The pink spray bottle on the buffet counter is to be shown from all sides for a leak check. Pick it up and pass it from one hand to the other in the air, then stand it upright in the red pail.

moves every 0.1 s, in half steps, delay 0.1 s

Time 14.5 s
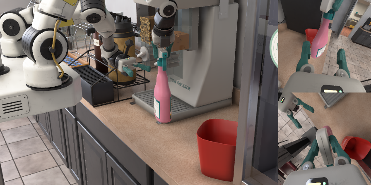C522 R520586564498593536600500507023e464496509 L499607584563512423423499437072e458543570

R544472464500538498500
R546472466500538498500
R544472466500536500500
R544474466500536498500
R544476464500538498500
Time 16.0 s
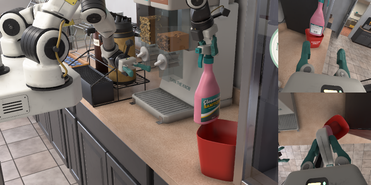C522 R557577538530593523560500420023e468501515 L499607584563512423422499437072e458543570

R540490466500534498500
R533492471498532498500
R527492475498528498500
R520492480500520498500
R514492483500516498500
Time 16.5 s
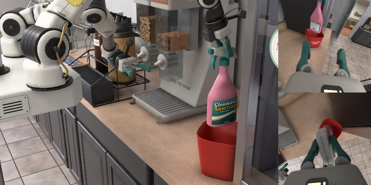C522 R568577530535593513534500406023e473507519 L499607584563512423422499437072e458543570

R507492491500510500500
hold
hold
hold
hold
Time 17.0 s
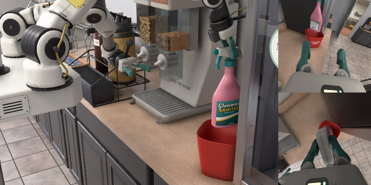C522 R571577528536593510527500404023e475508520 L499607584563512423422499437072e458543570

hold
hold
L494498499
hold
hold
R494496499
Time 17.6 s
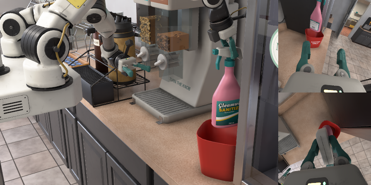C522 R571577528536593510527500404023e475508520 L499607584563512423422499437072e458543570

R494512499
R494534499
R494560501
R492578501498500500500
R492586501
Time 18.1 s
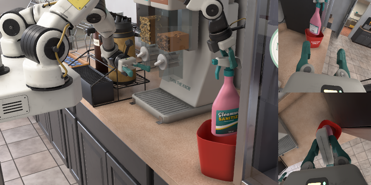C522 R571587528536593511527501404023e477511521 L499607584563512423422499437072e458543570

R492588499
R492586499
R492578499
R492562501
R492544499
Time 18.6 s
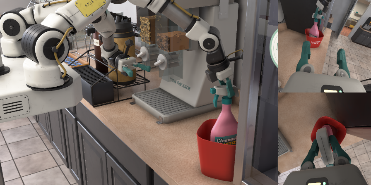C522 R571613529537593510527500404023e485522523 L499607584563512423422499437072e458543570

R492528499
R492520501
R494516499
R494516499
R496506500
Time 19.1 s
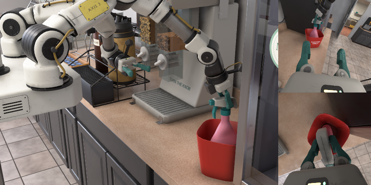C522 R570620528537592510527500404023e487525523 L499607584563512423422499437072e458543570

hold
hold
hold
R496506500500500500540
R496506500500500500540
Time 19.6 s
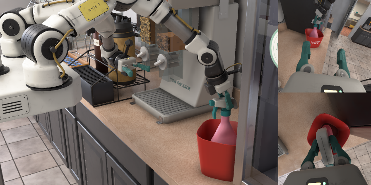C522 R570620528537592510527500404023e487526523 L499607584563512423422499437072e458543570

R494506499500500500540
R494506499500500500540
R498500500500502500540
hold
R496496502500500500500
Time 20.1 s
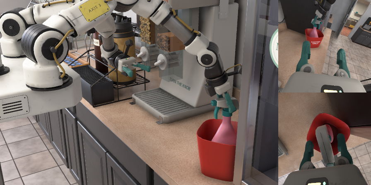C522 R570621529537592510526500403063e487526523 L499607584563512423422499437072e458543570

hold
hold
hold
R494490497
R486474497
R478454496e481462494
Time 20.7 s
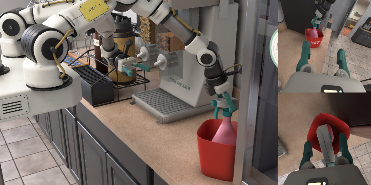C522 R570620528537592510526500404071e486524523 L499607584563512423422499437072e458543570

R469436493
R455430487
R443434486
R435440483
R433450483
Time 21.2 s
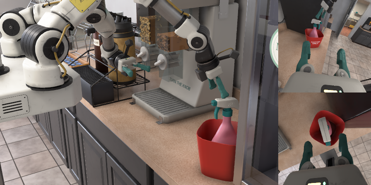C522 R559604526538592510526500404071e474508520 L499607584563512423422499437072e458543570

R439462486
R455472489
R473482493
R486492497
hold
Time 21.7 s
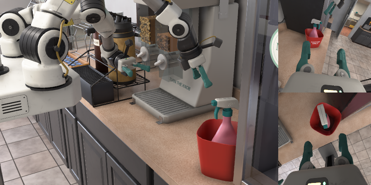C522 R548596523538592510526500404071e466500517 L499607584563512423422499437072e458543570

hold
hold
hold
hold
hold
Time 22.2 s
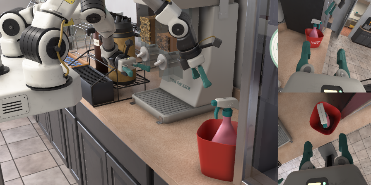C522 R548596523537592510526500404071e466500517 L499607584563512423422499437072e458543570

hold
R498498500
hold
hold
hold
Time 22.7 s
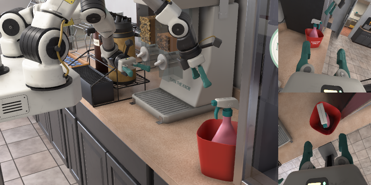C522 R548596523537592510526500404071e466500517 L499607584563512423422499437072e458543570

done
